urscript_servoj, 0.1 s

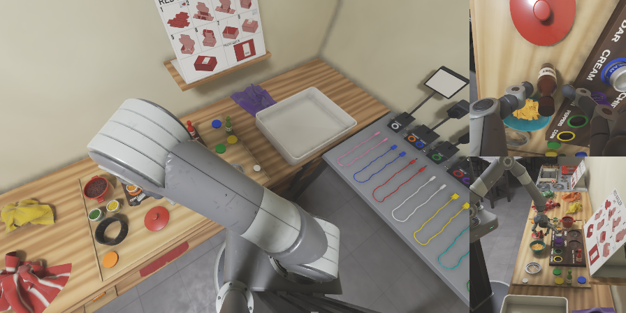R joints -74 45 -8 106 -11 36 11, 289 462 102, 9 -8 -99, 66 75 0, 46, tips 0 -36 176, 30 124 157, 0 33 178, -30 125 157. Torso joints 870. Base. Camera 7 160 923, 51 2 -86, 4 -100 0
servoj([-1.2879, 0.7897, -0.1425, 1.8562, -0.1887, 0.6282, 0.1979])
rq_move(178)
set_thumb([0.000, -0.036, 0.176])
set_index([0.030, 0.124, 0.157])
set_middle([0.000, 0.033, 0.178])
set_ring([-0.030, 0.125, 0.157])
set_torso([0.870])
set_base([0.000, 0.000, 0.0000])

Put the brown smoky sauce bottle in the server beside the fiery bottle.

servoj([-1.2857, 0.8047, -0.1403, 1.8572, -0.1823, 0.6056, 0.2047])
rq_move(191)
set_thumb([0.000, -0.032, 0.176])
set_middle([0.000, 0.029, 0.178])
set_ring([-0.030, 0.126, 0.156])
set_base([0.000, 0.000, 0.0004])
